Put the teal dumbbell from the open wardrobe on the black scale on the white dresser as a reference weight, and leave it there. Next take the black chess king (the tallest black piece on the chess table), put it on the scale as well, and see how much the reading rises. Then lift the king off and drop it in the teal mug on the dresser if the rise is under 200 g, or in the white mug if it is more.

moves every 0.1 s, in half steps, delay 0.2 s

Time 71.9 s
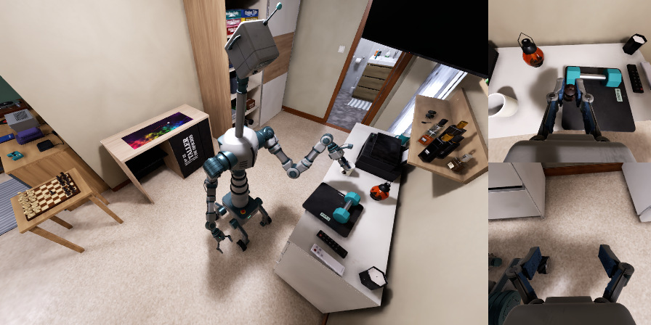C545 R470838356556568452435500424096e439753446 L664690425557557442429500430018e595728454

B506563505
B506565506
B506567506
L500498504 B506569506
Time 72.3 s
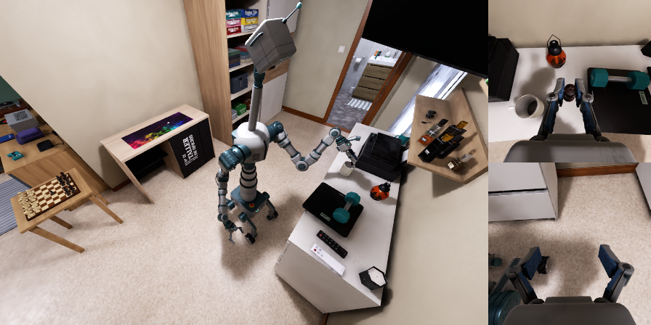C545 R492838373556568453436500423096e460753462 L685690445558557443430500429018e616728473

B506572506
B506572506
B506572506
B506574506
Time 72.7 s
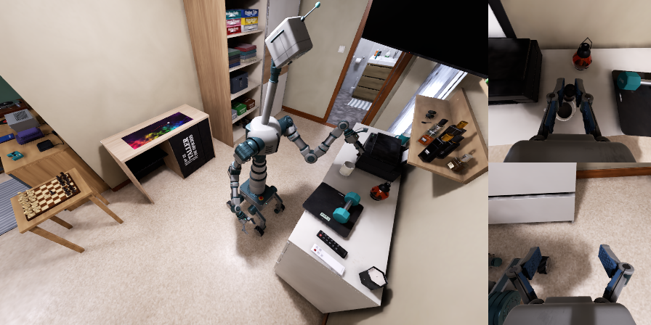C545 R521838395557568454438500422096e489753486 L712690471559558444431500427018e645728500

B507575506
B507575506
B506574506
B506575506
